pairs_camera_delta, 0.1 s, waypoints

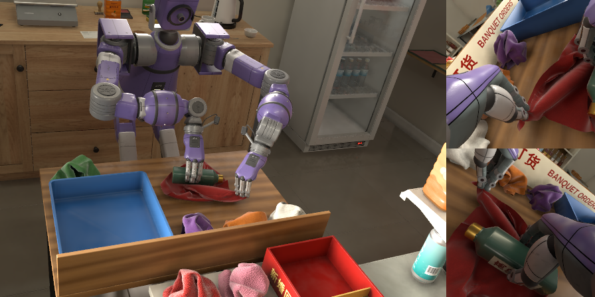R -97 88 1553, -16 84 52, 14 54 -83, 41, tips 17 19 125, 21 75 126, 3 75 125, -12 75 121. L 56 140 1487, -15 84 52, 46 -40 79, 0, tips 13 -41 125, 21 -51 126, 3 -48 126, -12 -47 121. Base. Camera 927, 16 -84 -52

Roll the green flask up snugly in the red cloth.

R: position x=+0 y=-2 z=-2 grip=-15 thumb thumb_x=+3 thumb_y=+43 thumb_z=-16 index index_x=-1 index_y=-26 index_z=-7 middle middle_x=+0 middle_y=-14 middle_z=-4 ring ring_x=+0 ring_y=-5 ring_z=-1 | L: position x=+0 y=+0 z=+0 rotation rx=+0.1 ry=-0.1 rz=-0.1 thumb thumb_x=+3 thumb_y=-18 thumb_z=-6 index index_x=-1 index_y=+11 index_z=-4 middle middle_x=+2 middle_y=+5 middle_z=-3 ring ring_x=+0 ring_y=-1 ring_z=+0 | base forward=+0 left=+0 turn_left=+0.0
